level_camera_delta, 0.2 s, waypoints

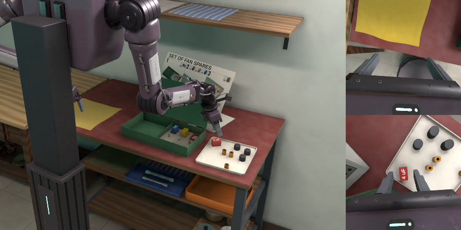R 220 843 1472, 33 94 8, 22 1 -97, 46. L -435 785 1558, 12 93 34, 95 0 -32, 110. Base. Camera 1702, 1 46 89, 100 -3 0

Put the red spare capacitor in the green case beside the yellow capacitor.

R499512501500499500500 L500500500 B500500500
